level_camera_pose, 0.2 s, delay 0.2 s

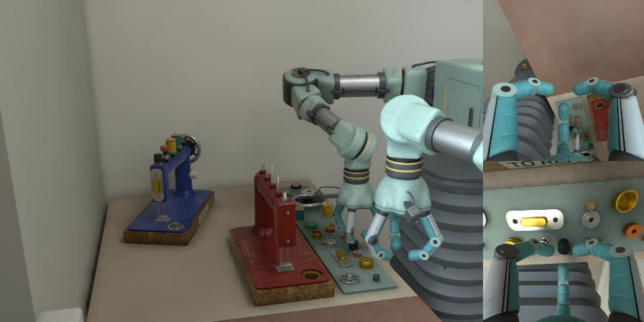R 258 563 1196, 0 100 0, 41 0 91, 31, tips 0 -24 132, 21 12 132, -20 11 132. L 260 433 844, 0 100 0, -91 0 -40, 33, tips 0 24 133, 21 -12 132, -21 -12 132. Base. Camera 600, -1 29 96, 100 3 0
R564641549500600500541500591031t500500500i500500500m500500500 L565608461500600500409500460033t500500500i500500500m500500500 B500500500

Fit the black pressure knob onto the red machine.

R564641550500600500541500591031
